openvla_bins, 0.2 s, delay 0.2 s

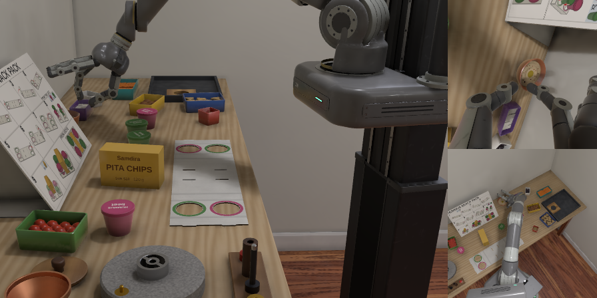R -405 -156 1564, -54 83 11, -77 -44 -46, 16, tips 0 -20 176, 30 125 157, 0 19 178, -30 125 157. Base. Camera 521, 2 -94 -35

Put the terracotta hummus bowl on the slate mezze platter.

124 131 127 128 133 129 27 128 128 128 128 128 128 128 128 128 128 128 128 128 128 128
